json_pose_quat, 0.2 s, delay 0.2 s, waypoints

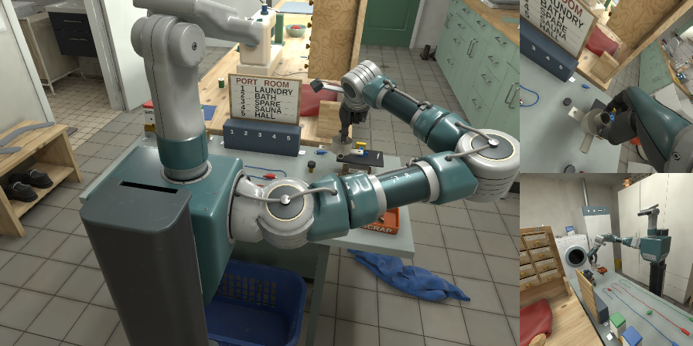R 537 -259 1066, 1 0 -100, 100 0 1, 12, tips 15 28 124, 15 65 125, 6 45 63, -10 42 57, -22 42 52. Base. Camera -380 -223 1558, 80 18 -58, 22 -97 0
{"arm": {"position": [0.537, -0.259, 1.066], "rotation": [0.001, 0.707, 0.707, 0.004], "gripper": 0.012, "thumb": [0.015, 0.028, 0.124], "index": [0.015, 0.065, 0.125], "middle": [0.006, 0.045, 0.063], "ring": [-0.010, 0.042, 0.057], "little": [-0.022, 0.042, 0.052]}, "base": [0.000, 0.000, 0.000]}

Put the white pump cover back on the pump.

{"arm": {"position": [0.589, -0.313, 1.069], "rotation": [0.005, 0.711, 0.703, 0.001], "gripper": 0.000, "thumb": [0.016, 0.044, 0.120], "index": [0.017, 0.049, 0.120], "middle": [0.006, 0.045, 0.064], "ring": [-0.010, 0.043, 0.057], "little": [-0.022, 0.042, 0.051]}}
